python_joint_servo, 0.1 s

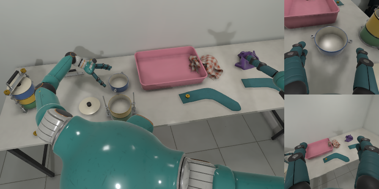R joints 26 83 50 125 -93 84 -57, 386 -376 572, 93 22 -29, 20 -98 -9, 126, tips 0 -75 146, 12 74 147, -12 74 147. L joints 42 58 -26 54 120 -80 -2, 527 354 84, 19 -80 -58, -97 -23 0, 126, tips 0 75 146, 12 -74 146, -12 -74 147. Torso joints 481. Base. Camera -157 -131 987, 56 20 -81, 34 -94 0
right.servo_j([0.457, 1.442, 0.866, 2.177, -1.620, 1.463, -0.992])
right.gripper.move(0.126)
right.move_thumb(0.000, -0.075, 0.146)
right.move_index(0.012, 0.074, 0.147)
right.move_middle(-0.012, 0.074, 0.147)
left.servo_j([0.736, 1.005, -0.446, 0.948, 2.091, -1.399, -0.033])
left.gripper.move(0.126)
left.move_thumb(0.000, 0.075, 0.146)
left.move_index(0.012, -0.074, 0.146)
left.move_middle(-0.012, -0.074, 0.147)
torso.move(0.481)
base.move(0.000, 0.000, 0.000)

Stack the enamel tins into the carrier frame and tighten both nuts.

left.move_index(0.012, -0.074, 0.147)
